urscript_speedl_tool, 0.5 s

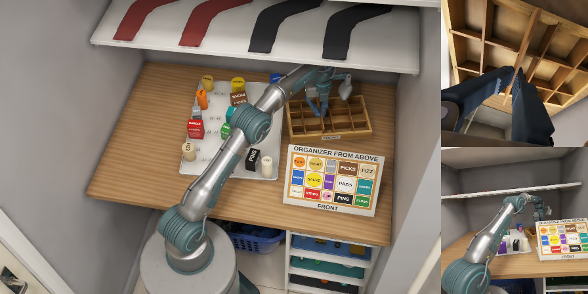R 256 1461 1252, 2 99 -13, 100 -2 2, 3. Base. Camera 1526, -7 79 61, 100 9 0

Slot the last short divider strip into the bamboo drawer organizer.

speedl(in_tool([0.008, 0.000, 0.024, -0.01, -0.06, 0.00]), a=5)
rq_move(255)
set_base([0.000, 0.000, 0.000])
